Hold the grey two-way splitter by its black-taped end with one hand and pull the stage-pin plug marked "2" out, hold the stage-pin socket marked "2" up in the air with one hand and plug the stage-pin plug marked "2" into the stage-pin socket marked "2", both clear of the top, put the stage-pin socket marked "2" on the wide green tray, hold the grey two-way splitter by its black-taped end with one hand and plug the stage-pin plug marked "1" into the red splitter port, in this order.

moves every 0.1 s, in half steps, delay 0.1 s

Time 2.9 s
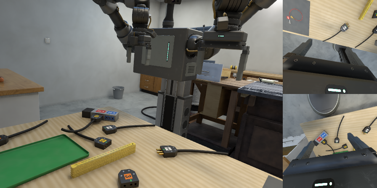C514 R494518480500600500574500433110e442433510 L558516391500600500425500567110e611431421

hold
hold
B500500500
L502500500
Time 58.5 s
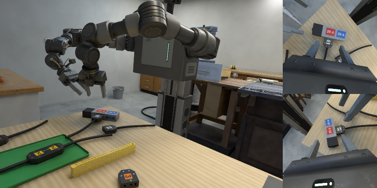C514 R430559484576564487483500401072e389491554 L450558464508590543598499483064e506474428

hold
hold
hold
hold
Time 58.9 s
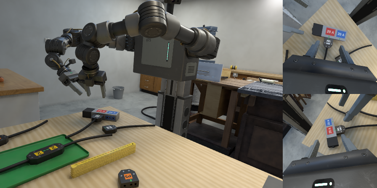C514 R430560484576564487483500401072e389491554 L450558464508590543598499483064e506474428

done
